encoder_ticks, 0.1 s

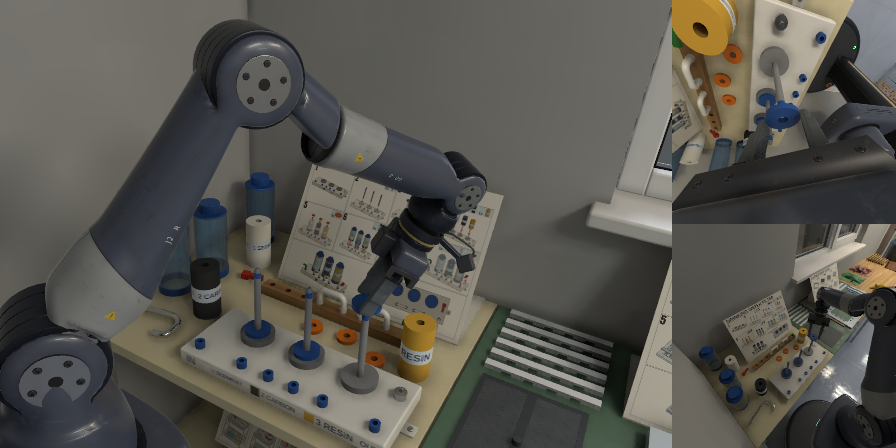R joints 34 43 71 12 92 24, 443 -200 197, -24 40 -88, -86 -50 0, 45. Torso joints 465. Base. Camera -217 -490 686, 79 42 -45, 50 -87 6
2431,2538,2851,2182,3092,2319,45,465,0,0,2048

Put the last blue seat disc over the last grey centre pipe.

2435,2558,2863,2186,3064,2308,36,465,0,0,2048
